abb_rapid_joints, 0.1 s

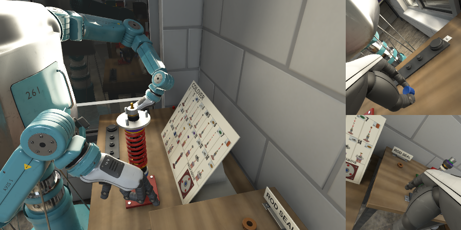R joints 17 17 -5 134 17 -102 23, 439 -220 920, 0 14 -99, 100 -4 0, 72, tips 15 -12 123, 16 105 124, 6 44 74. L joints 82 50 -109 98 111 -74 -117, 337 251 798, 1 0 -100, 91 41 1, 6, tips 16 -31 124, 17 -59 126, 6 -45 64. Torso joints 303. Base. Camera 573 -535 1329, -10 85 -51, 99 12 0
T_ROB_R: MoveAbsJ [16.6,16.5,-4.9,133.6,17.1,-101.8,23.0], vmax, fine, tool0;
T_ROB_R: g_MoveTo 72.0;
T_ROB_R: Set_thumb [15.1,-12.3,123.0];
T_ROB_R: Set_index [15.6,105.5,123.8];
T_ROB_R: Set_middle [6.1,44.0,74.0];
T_ROB_L: MoveAbsJ [81.8,50.1,-108.9,97.5,111.3,-74.3,-117.3], vmax, fine, tool0;
T_ROB_L: g_MoveTo 6.4;
T_ROB_L: Set_thumb [15.5,-30.8,124.2];
T_ROB_L: Set_index [17.0,-59.3,125.6];
T_ROB_L: Set_middle [6.4,-44.9,63.5];
Set_torso [302.7];
Set_base [0.0,0.0,0.0];

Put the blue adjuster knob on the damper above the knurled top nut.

T_ROB_R: g_MoveTo 71.6;
T_ROB_R: Set_thumb [15.0,-12.0,123.1];
T_ROB_R: Set_index [15.8,105.6,124.2];
T_ROB_R: Set_middle [6.1,44.0,73.8];
T_ROB_L: MoveAbsJ [85.9,50.5,-106.9,104.1,114.3,-74.2,-107.0], vmax, fine, tool0;
T_ROB_L: g_MoveTo 0.0;
T_ROB_L: Set_thumb [17.3,-46.7,119.2];
T_ROB_L: Set_index [18.0,-44.1,119.7];
T_ROB_L: Set_middle [6.4,-45.0,63.4];
Set_base [-0.1,0.0,0.0];
